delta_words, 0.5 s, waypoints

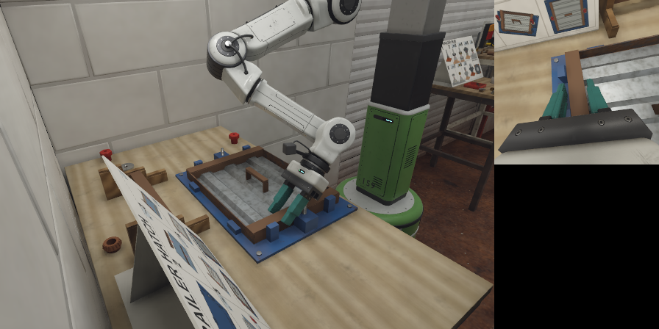R 62 448 582, -59 70 -39, -55 0 84, 39. Base. Camera 493, -2 48 88, 100 4 0

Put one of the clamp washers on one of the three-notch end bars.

R left 4 up 43 away 9 tipaway 1 open 19 B500500500
